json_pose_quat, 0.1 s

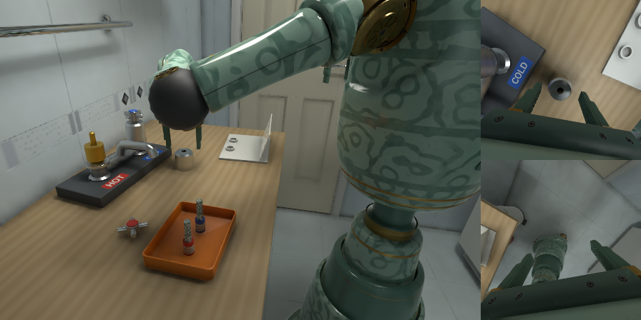R 414 -232 203, 0 0 -100, 0 -100 0, 110. L 429 381 74, 11 -7 -99, -55 -83 0, 72. Base. Camera -266 698 409, 72 -53 -45, -58 -81 3
{"right": {"position": [0.414, -0.232, 0.203], "rotation": [0.000, 1.000, 0.000, -0.001], "gripper": 0.110}, "left": {"position": [0.429, 0.381, 0.074], "rotation": [0.018, 0.955, -0.288, 0.064], "gripper": 0.072}, "base": [0.000, 0.000, 0.000]}

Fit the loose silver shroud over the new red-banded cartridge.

{"left": {"position": [0.428, 0.381, 0.065]}}
